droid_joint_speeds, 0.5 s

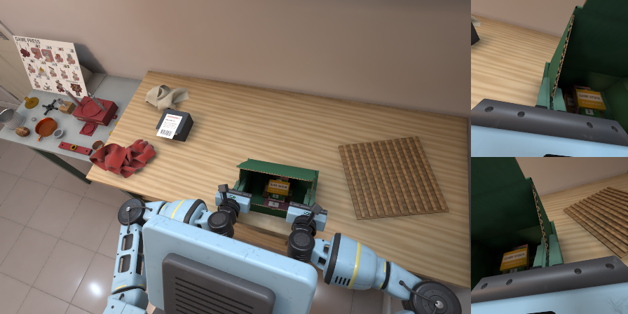R joints 128 38 -94 125 -153 86 92, 592 -130 139, 91 0 -41, 0 -100 -1, 2. L joints 110 32 -78 123 -162 94 80, 590 103 126, 91 1 -41, 0 -100 -1, 2. Torso joints 333. Base. Camera 250 -121 1034, 41 27 -87, 29 -94 -15

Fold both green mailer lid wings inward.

[-0.02, 0.02, 0.00, 0.03, -0.04, 0.01, 0.04, 0.74, 0.00, 0.00, 0.00, 0.00, 0.00, 0.00, 0.00, 1.00, 0.000, 0.000, 0.000, 0.000]
